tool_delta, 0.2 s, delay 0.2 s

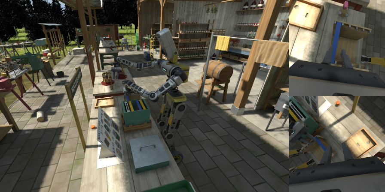R -330 543 1500, -12 87 -47, -96 1 27, 32. L -188 694 1385, -15 82 56, 97 0 25, 26. Base. Camera 901, -1 46 89, 100 1 0

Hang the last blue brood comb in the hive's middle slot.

R500500500 L514493551501500500500 B500500500
